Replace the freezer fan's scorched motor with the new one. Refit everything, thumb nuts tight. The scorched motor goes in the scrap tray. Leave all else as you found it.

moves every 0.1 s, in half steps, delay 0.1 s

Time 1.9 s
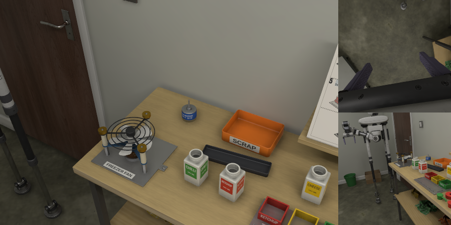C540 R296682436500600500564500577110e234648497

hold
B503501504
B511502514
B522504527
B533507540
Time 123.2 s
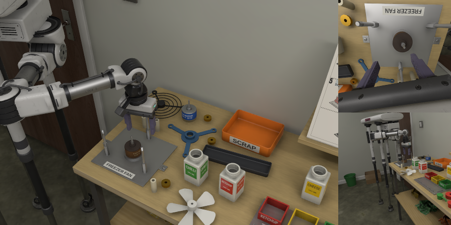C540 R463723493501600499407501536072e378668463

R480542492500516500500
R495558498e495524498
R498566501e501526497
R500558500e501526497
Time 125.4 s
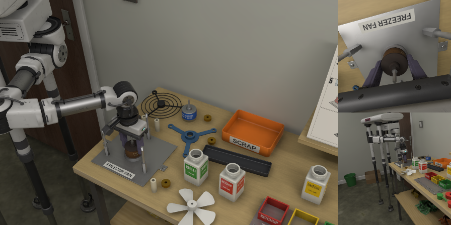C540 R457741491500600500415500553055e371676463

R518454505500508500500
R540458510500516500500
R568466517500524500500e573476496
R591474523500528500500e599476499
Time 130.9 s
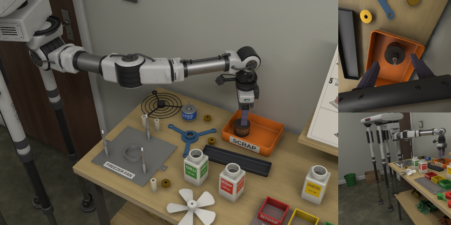C540 R552727516501600500503500600072e461671506

R440468528500478500500
R418482541500474500500
R406490549501472502500e443482436
R404494550501472502500e448484447
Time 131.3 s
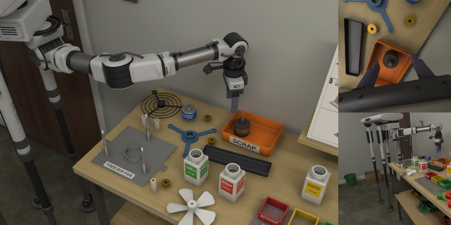C540 R540719522501600500488501599072e453666495

R404496550501470502500e449488453
R404500550501470502500e454494460
R410506547501472502500e460498466
R420512542503476501500e467502473
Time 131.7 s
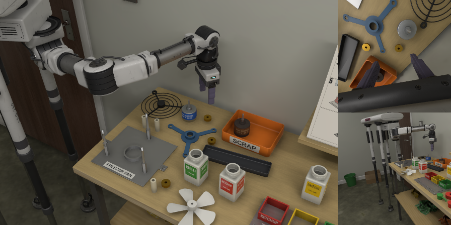C540 R519718532501600499466501594072e442663484

R445522528504482503500
R470526516502488504500
R490520507
hold
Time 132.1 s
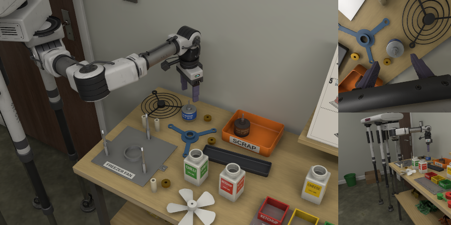C540 R506722539501600500453500588072e437664480

R500500500500500500500
hold
R500502500
R499516498
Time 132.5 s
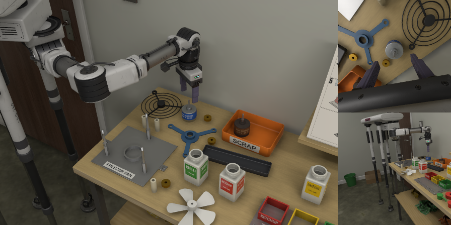C540 R506723539500600500453500588072e437665480

R496530497
R496542497
R499550498e501520497
R500552500
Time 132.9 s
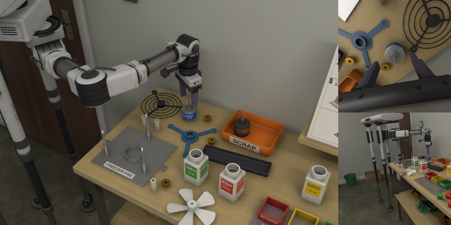C540 R505730538500600500453500588072e437668479

R501552502
R498544501
R500532500
R500516500
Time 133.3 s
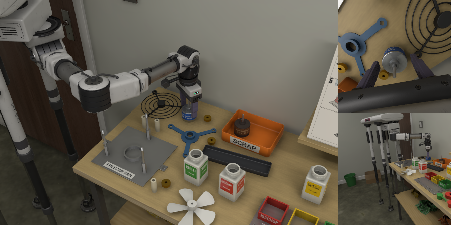C540 R505740538500600500453500588072e437673479

hold
hold
R500500500500500500460
R500500500500500500460
R500500500500500500460
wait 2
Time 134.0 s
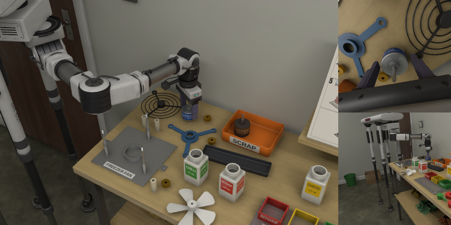C540 R505741539500600500453500588069e437674479

R500500500500500500460
R500500500500500500490
R500500500500500500490
R500500500500500500490
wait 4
R499474498500496500500
R495446494500494500500e488470494
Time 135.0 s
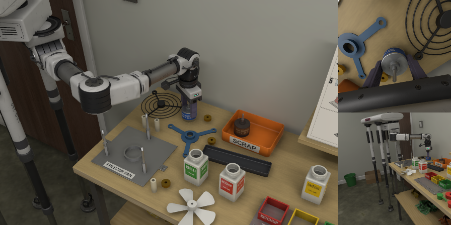C540 R505741538500600500453500588055e437674479

R480422481500490500500e471454485
R464412466500486500500e453454476
R450420451500484500500e435464466
R441432442500484500500e426472464
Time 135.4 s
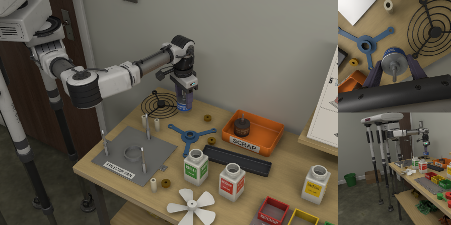C540 R500725533501600500445500584055e431667476

R435442438500484500500e417478464
R433446434500486500500e412478469
R431450433500486500500
R430456431501484502500
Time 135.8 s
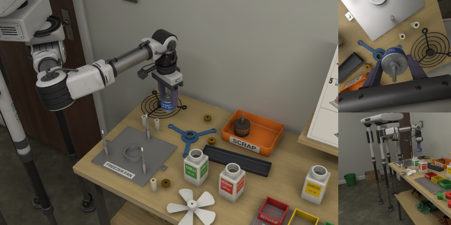C540 R486713519501600500436501577055e414661469

R426464429501484502500
R425476427500484500500e399506484
R426500429500484500500e399516488
R430524431500484500500e405532492
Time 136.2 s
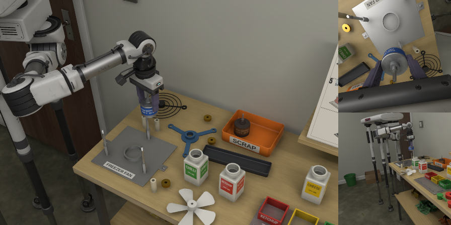C540 R470707504501600500427501568055e392662464

R441552442500484500500e418546495
R454576455498486501500e439554498
R469592473499486503500e457554498
R482592486500486500500e474546501
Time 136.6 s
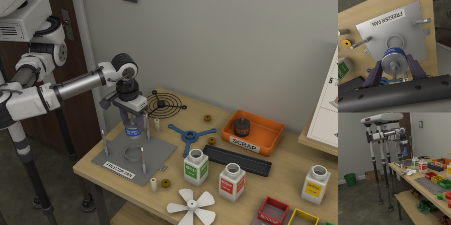C540 R458720492501600500420501559055e374671462

R493576494500488500500
R497554499500492500500
R500526500
hold
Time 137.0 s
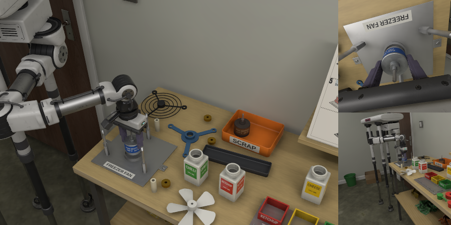C540 R457736491500600500415500553055e371680462

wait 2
R500498500
R500504500
R498512501
R498520501
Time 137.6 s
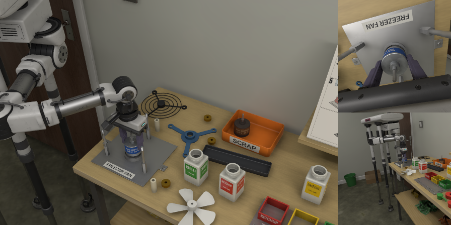C540 R457737491501600500415500553055e371681462

R500522500
R500516500
hold
hold
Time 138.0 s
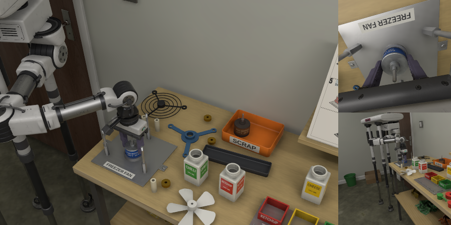C540 R457741491501600500415500553055e370684463

R500506500500500500517
hold
hold
hold
hold
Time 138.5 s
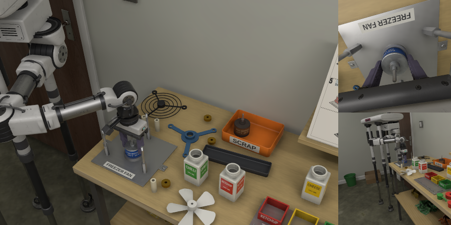C540 R457741491501600500415500553062e371684463

hold
hold
hold
R500476500
R500450500
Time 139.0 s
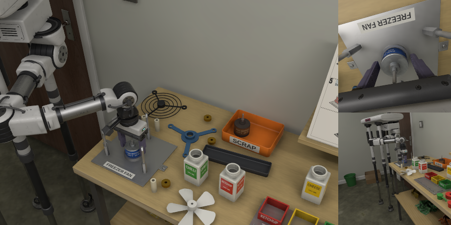C540 R457741491501600500415501553072e370684463

R500432500
R503428501501498502477e506454499
R508442503501490502500
R519460507500482500500
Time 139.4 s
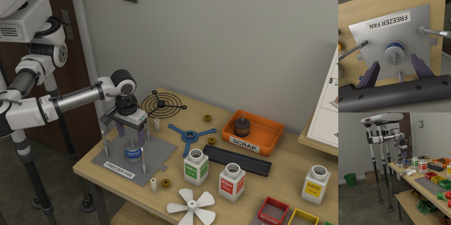C540 R457728491500600500415500552072e371677462

R541482516500466500500
R564498527500450500500
R581514535500438500500e592504498
R589520538500432500500
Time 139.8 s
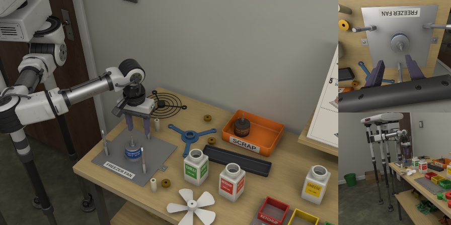C540 R463723493500600500406500535049e382675462

R590524537499430498500
R589528538499430498500
R589530538499430498500e594510522
R589532538499430498500
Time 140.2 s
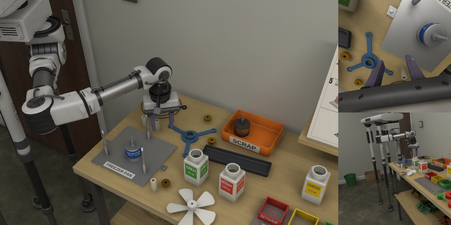C540 R485728503500600500402500478049e403678464

R582536534499432498500
R569540529500438500500
R547540520500454500500
R525536510499472498500e520514510
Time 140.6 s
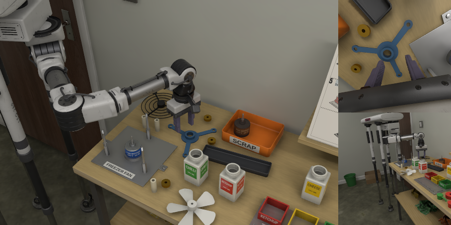C540 R502736510500600500426500433049e422681470

R508522503499488498500e506506504
hold
hold
hold
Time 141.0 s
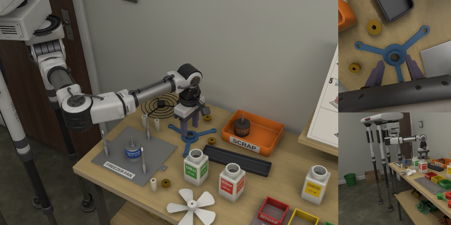C540 R506741512500600500435500424049e425683471

R501514497
R499528498
R500530500
R500524500
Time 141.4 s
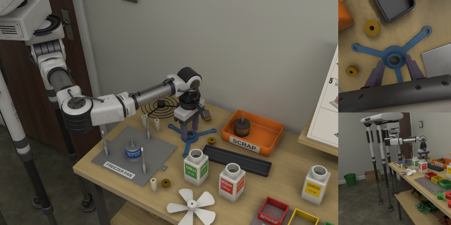C540 R506744511500600500435500424049e424685471

R500514500
hold
hold
R500500500500500500460
R500500500500500500460
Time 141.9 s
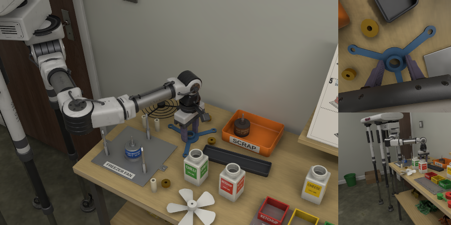C540 R506747511500600500435500424049e424687471

R500500500500500500460
R500498500500500500460
hold
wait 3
R500500500
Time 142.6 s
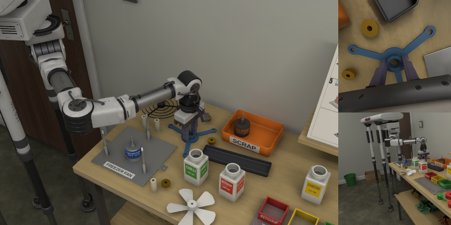C540 R506747511500600500435500424035e424687471

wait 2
R500474500
R500448500e498468496
R500424500e498456496
R497410499500502500500
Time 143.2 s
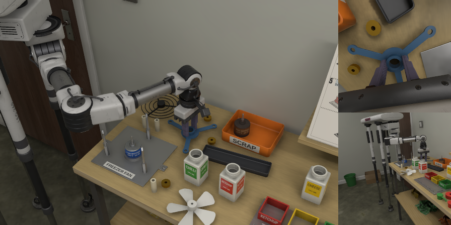C540 R506740511500600500435500424035e424684471

R494402496500506500500
R483404492500514500500e484450494
R465412486500530500500e468450489
R445424477500544500500e449460482
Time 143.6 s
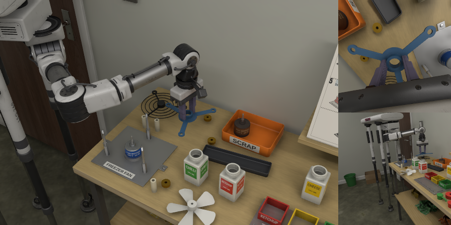C540 R504722511501600500431500428035e423674471

R428448470500560500500e429472476
R415472465503572501500e412482473
R409488461503576501500e402486476
R405494459501576502500e398492480
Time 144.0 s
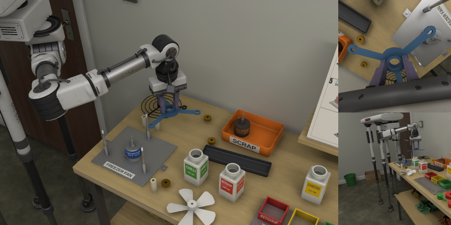C540 R486710504501600500404501470035e408667466

R405500459501578502500e396494487
R407502462500578500500e393494493
R415506465500572500500e400498499
R425512469501562502500e413500504
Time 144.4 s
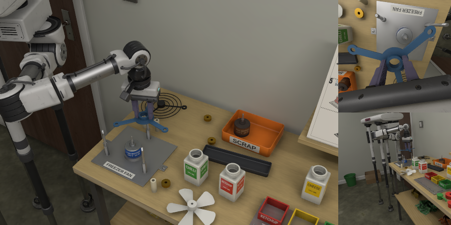C540 R466710495501600499404501528035e385665463

R449520477501542502500e440504504
R473524489500522500500e466510503
R489516496500508500500e487506502
hold
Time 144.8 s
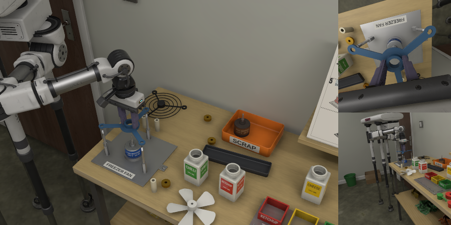C540 R456714491501600500415501553035e371667463

hold
hold
R500510500
R500522500
R500532500
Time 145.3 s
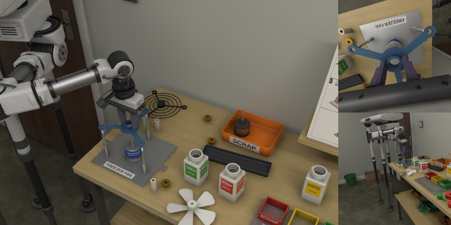C540 R456715491500600500415501553035e371667463

R500536500
R501542502
R500548500e502518499
R500550500e497516499
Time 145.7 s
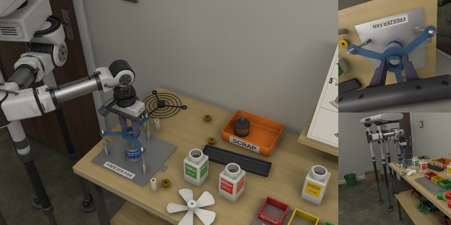C540 R456722491500600500415501553035e371672463

R500546500
R500538500
R500526500
R500512500
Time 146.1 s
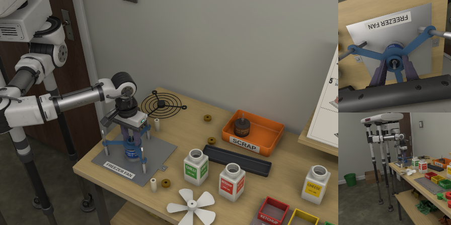C540 R457733491500600500415500553035e370676463

hold
hold
R500502500500500500514
hold
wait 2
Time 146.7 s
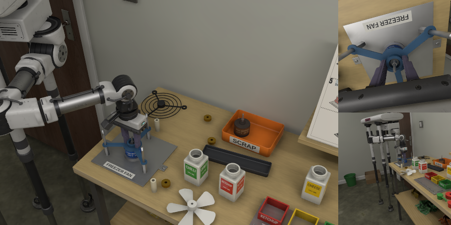C540 R457735491500600500415500553035e371677463

hold
hold
hold
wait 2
R500474500
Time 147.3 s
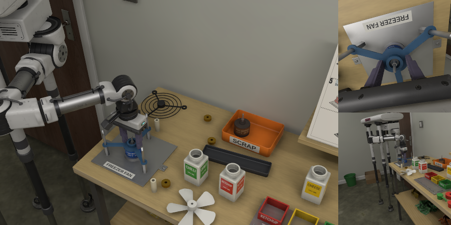C540 R457735491500600500415500553049e370677463

R500450500
R502440504
R508442512500500500483e512462501
R523448534
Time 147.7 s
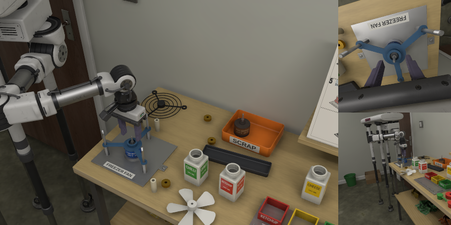C540 R457725492501600500415500553049e371674463

R538456557
R549466576
R553478583e593474505
R554498585500500500500e595480508
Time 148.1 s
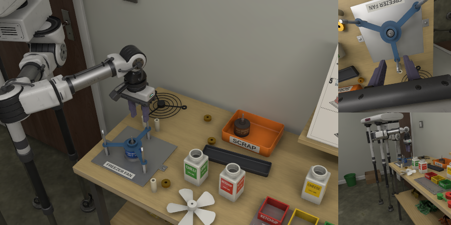C540 R465716505500600500415500553033e383667463

R549518581e592494512
R538548562e570516509
R526568541e546528505
R513568523e528530502
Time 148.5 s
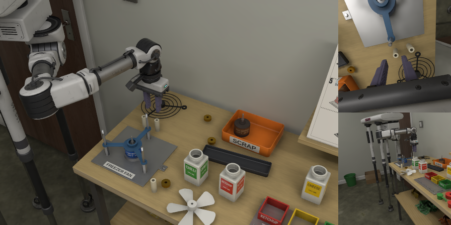C540 R475723520500600500415500553032e402665465

R504554509
R501530502
hold
hold
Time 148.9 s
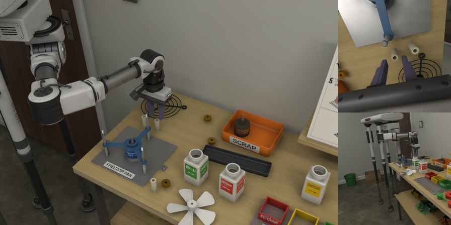C540 R476732522500600500415500553032e406670465

hold
R499522498
R499544498
R500546500
R500536500
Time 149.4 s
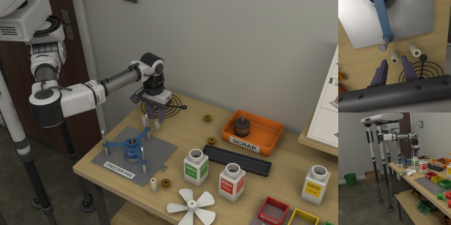C540 R476737522500600500415500553032e406673465

R498520501
hold
R500500500
R500500500500500500494
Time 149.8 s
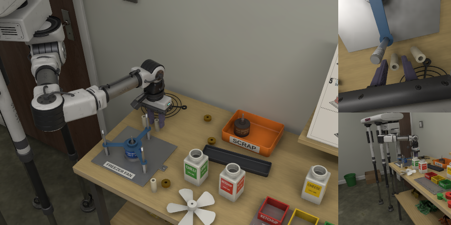C540 R476742522500600500415500553032e406676464

hold
hold
hold
R500500500500500500494
hold
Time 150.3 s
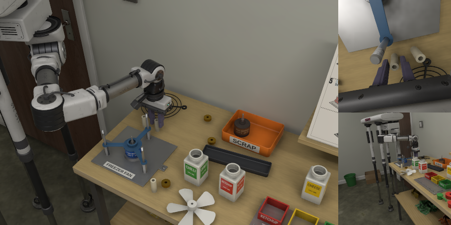C540 R476742522500600500415500553020e406676464

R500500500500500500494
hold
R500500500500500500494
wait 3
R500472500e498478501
